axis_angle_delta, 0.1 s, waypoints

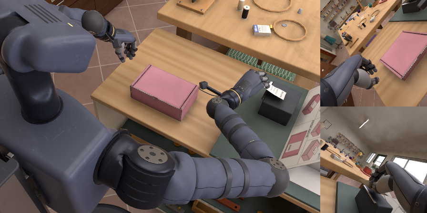R 692 -295 937, 76 -29 -58, 54 -20 82, 0, tips 15 40 123, 21 52 125, 5 53 124, -12 51 121, -28 51 109. L 531 153 949, 0 0 -100, -94 34 0, 14, tips 15 -32 124, 21 -62 125, 4 -62 125, -12 -62 122, -27 -65 109. Base. Camera -187 -395 1800, 54 30 -78, 51 -86 3

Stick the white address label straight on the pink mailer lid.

right position: 0.1 1.4 4.3; rotation: 0.91 -0.38 -0.19 0.1; thumb: 0.1 0.5 -0.2; index: -0.1 -0.5 -0.2; middle: -0.1 0.1 0.0; ring: 0.0 -0.1 0.0; little: 0.0 0.1 0.0
left position: 0.0 -0.1 0.0; rotation: 0.81 0.08 0.58 0.5; gripper: 1.4; thumb: 0.0 0.0 0.0; index: 0.0 0.0 0.0; middle: 0.0 0.0 0.0; ring: 0.0 0.0 0.0; little: 0.0 0.1 0.0
base: 0.0 0.0 0.0
